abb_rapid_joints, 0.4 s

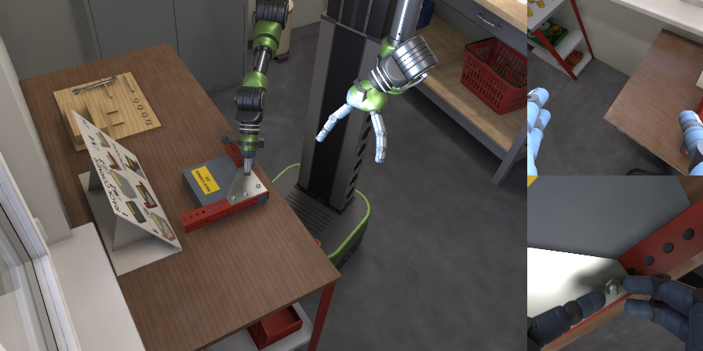R joints -28 -1 81 9 -40 167, 455 -6 65, 0 1 -100, -80 -60 0, 15, tips 0 -17 129, 12 16 131, -12 15 130. L joints 28 3 134 49 -108 80, 512 338 434, 62 16 -77, 12 -99 -11, 126, tips 0 75 145, 12 -74 147, -12 -74 147. Torso joints 839. Base. Camera 1294 668 1229, -54 -39 -74, -63 78 4
T_ROB_R: MoveAbsJ [-28.4,-1.2,81.3,8.5,-40.4,167.2], vmax, fine, tool0;
T_ROB_R: g_MoveTo 15.3;
T_ROB_R: Set_thumb [0.0,-17.0,129.0];
T_ROB_R: Set_index [11.5,15.8,130.8];
T_ROB_R: Set_middle [-11.5,14.9,129.9];
T_ROB_L: MoveAbsJ [28.1,3.2,133.9,48.5,-108.0,80.4], vmax, fine, tool0;
T_ROB_L: g_MoveTo 126.1;
T_ROB_L: Set_thumb [0.0,75.2,145.4];
T_ROB_L: Set_index [11.5,-74.1,146.5];
T_ROB_L: Set_middle [-11.5,-74.1,146.5];
Set_torso [838.7];
Set_base [0.0,0.0,0.0];

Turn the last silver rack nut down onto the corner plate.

T_ROB_R: MoveAbsJ [-21.4,2.6,76.8,38.3,-60.8,109.5], vmax, fine, tool0;
T_ROB_R: g_MoveTo 15.5;
T_ROB_R: Set_thumb [0.0,-17.7,129.1];
T_ROB_R: Set_index [11.5,16.0,130.8];
T_ROB_R: Set_middle [-11.5,15.6,130.1];
T_ROB_L: MoveAbsJ [28.1,3.2,133.8,48.6,-108.0,80.4], vmax, fine, tool0;
Set_base [0.0,-0.1,0.0];
